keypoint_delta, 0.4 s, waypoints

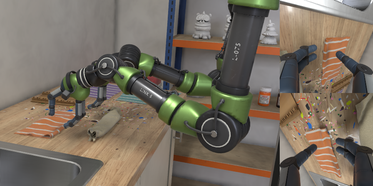R -179 349 1131, -43 89 14, 79 44 -43, 44, tips 0 -31 145, 12 30 146, -12 30 146. L -226 349 940, -43 89 14, -86 -45 23, 44, tips 0 31 146, 12 -30 147, -12 -30 146. Base. Camera 1330, 1 27 96, 100 -5 0

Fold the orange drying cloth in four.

R458470484552529518530505466t500500500i500501500m500501500 L510460489523521494538507490t500500500i500500500m500500500
